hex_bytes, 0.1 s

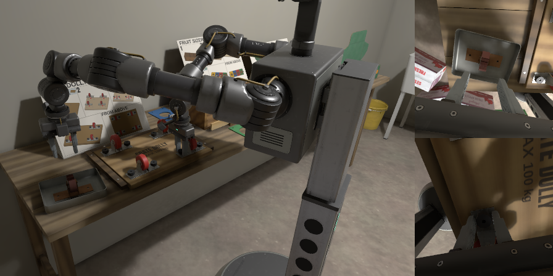R -80 708 1171, 0 100 0, -69 0 72, 31. L -442 577 926, 0 100 0, 86 0 52, 52. Base. Camera 751, 2 48 88, 100 -4 0

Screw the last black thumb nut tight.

7FF801800812813536B8E800800800800800800880800800800
